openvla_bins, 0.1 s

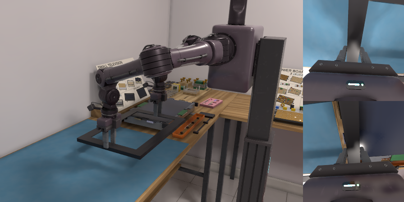R 34 66 1578, -4 96 29, 46 -24 85, 40. L -175 176 1199, -3 96 28, 46 -24 86, 40. Base. Camera 604, 3 -96 -29

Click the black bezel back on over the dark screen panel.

134 123 145 128 128 128 1 134 123 144 128 128 128 71 128 128 128
